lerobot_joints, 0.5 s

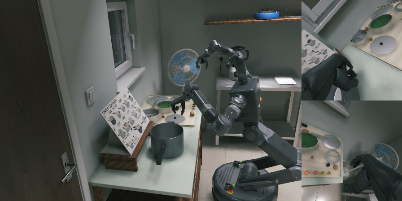R joints 151 53 -93 104 95 -101 60, 459 -260 333, 0 0 -100, 98 -21 0, 63, tips 15 7 124, 24 86 125, 7 86 125, -10 41 65, -21 39 59. L joints 123 89 -79 121 90 -84 27, 421 384 184, 1 1 -100, -99 10 -1, 23, tips 15 -21 124, 15 -73 125, 6 -43 75, -10 -40 66, -22 -39 60. Torso joints 155. Base. Camera -188 1783 911, 47 -80 -38, -87 -48 -7
{"right_j1.pos": 151.1, "right_j2.pos": 53.5, "right_j3.pos": -92.9, "right_j4.pos": 104.1, "right_j5.pos": 94.7, "right_j6.pos": -101.1, "right_j7.pos": 59.7, "right_grip.pos": 66, "right_thumb_x.pos": 14.6, "right_thumb_y.pos": 7.5, "right_thumb_z.pos": 124.0, "right_index_x.pos": 23.6, "right_index_y.pos": 85.7, "right_index_z.pos": 125.3, "right_middle_x.pos": 6.5, "right_middle_y.pos": 85.9, "right_middle_z.pos": 125.2, "right_ring_x.pos": -9.7, "right_ring_y.pos": 40.7, "right_ring_z.pos": 65.5, "right_little_x.pos": -21.1, "right_little_y.pos": 38.9, "right_little_z.pos": 59.3, "left_j1.pos": 123.3, "left_j2.pos": 89.1, "left_j3.pos": -78.9, "left_j4.pos": 121.1, "left_j5.pos": 89.9, "left_j6.pos": -84.1, "left_j7.pos": 26.7, "left_grip.pos": 24, "left_thumb_x.pos": 15.2, "left_thumb_y.pos": -20.5, "left_thumb_z.pos": 124.1, "left_index_x.pos": 15.4, "left_index_y.pos": -73.3, "left_index_z.pos": 125.1, "left_middle_x.pos": 6.1, "left_middle_y.pos": -43.3, "left_middle_z.pos": 74.6, "left_ring_x.pos": -9.9, "left_ring_y.pos": -40.1, "left_ring_z.pos": 66.0, "left_little_x.pos": -21.5, "left_little_y.pos": -39.1, "left_little_z.pos": 59.6, "t1.pos": 155.2, "forward.pos": 0.0, "left.pos": 0.0, "turn_left.pos": 0.0}

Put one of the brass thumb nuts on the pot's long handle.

{"right_j1.pos": 151.7, "right_j2.pos": 53.6, "right_j3.pos": -93.9, "right_j4.pos": 104.3, "right_j5.pos": 94.9, "right_j6.pos": -100.5, "right_j7.pos": 59.6, "right_grip.pos": 66, "right_thumb_x.pos": 14.7, "right_thumb_y.pos": 7.7, "right_thumb_z.pos": 124.0, "right_index_x.pos": 23.5, "right_index_y.pos": 85.8, "right_index_z.pos": 125.3, "right_middle_x.pos": 6.5, "right_middle_y.pos": 86.3, "right_middle_z.pos": 125.2, "right_ring_x.pos": -9.7, "right_ring_y.pos": 40.7, "right_ring_z.pos": 65.3, "right_little_x.pos": -20.9, "right_little_y.pos": 38.9, "right_little_z.pos": 59.4, "left_j1.pos": 124.9, "left_j2.pos": 72.6, "left_j3.pos": -84.5, "left_j4.pos": 127.9, "left_j5.pos": 86.5, "left_j6.pos": -80.2, "left_j7.pos": 44.3, "left_grip.pos": 24, "left_thumb_x.pos": 15.3, "left_thumb_y.pos": -20.4, "left_thumb_z.pos": 124.1, "left_index_x.pos": 15.4, "left_index_y.pos": -73.3, "left_index_z.pos": 125.1, "left_middle_x.pos": 6.0, "left_middle_y.pos": -43.9, "left_middle_z.pos": 74.4, "left_ring_x.pos": -9.9, "left_ring_y.pos": -40.1, "left_ring_z.pos": 66.0, "left_little_x.pos": -21.0, "left_little_y.pos": -39.1, "left_little_z.pos": 58.9, "t1.pos": 156.0, "forward.pos": 0.1, "left.pos": -0.1, "turn_left.pos": 0.0}
